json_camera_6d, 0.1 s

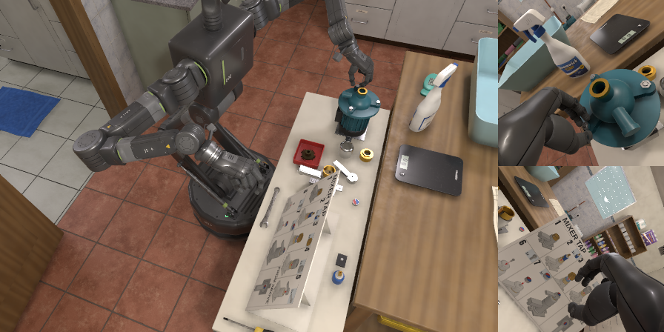R 0 66 1053, 29 82 49, 93 -11 -36, 35, tips 15 22 125, 24 72 126, 6 72 125, -10 40 66, -21 39 60. L 420 -318 1414, 4 57 82, -93 -29 24, 14, tips 16 -31 125, 25 -60 126, 7 -60 127, -10 -42 58, -22 -41 53. Base. Camera 1976, -4 -57 -82
{"right": {"position": [0.000, 0.066, 1.053], "rotation": [0.240, -0.560, 0.793, 0.926, -0.114, -0.360], "gripper": 0.035, "thumb": [0.015, 0.022, 0.125], "index": [0.024, 0.072, 0.126], "middle": [0.006, 0.072, 0.125], "ring": [-0.010, 0.040, 0.066], "little": [-0.021, 0.039, 0.060]}, "left": {"position": [0.420, -0.318, 1.414], "rotation": [-0.376, 0.770, -0.515, -0.926, -0.290, 0.242], "gripper": 0.014, "thumb": [0.016, -0.031, 0.125], "index": [0.025, -0.060, 0.126], "middle": [0.007, -0.060, 0.127], "ring": [-0.010, -0.042, 0.058], "little": [-0.022, -0.041, 0.053]}, "base": [0.000, 0.000, 0.000]}

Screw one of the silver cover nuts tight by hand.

{"right": {"position": [-0.001, 0.067, 1.053], "rotation": [0.239, -0.561, 0.793, 0.926, -0.113, -0.360], "gripper": 0.036, "thumb": [0.015, 0.021, 0.125], "index": [0.024, 0.072, 0.126], "middle": [0.006, 0.071, 0.125], "ring": [-0.010, 0.040, 0.066], "little": [-0.021, 0.039, 0.060]}, "left": {"position": [0.421, -0.317, 1.414], "rotation": [0.172, 0.805, -0.568, -0.984, 0.163, -0.068], "gripper": 0.023, "thumb": [0.015, -0.029, 0.125], "index": [0.024, -0.067, 0.125], "middle": [0.007, -0.065, 0.126], "ring": [-0.010, -0.042, 0.062], "little": [-0.022, -0.040, 0.057]}, "base": [0.000, 0.000, 0.000]}
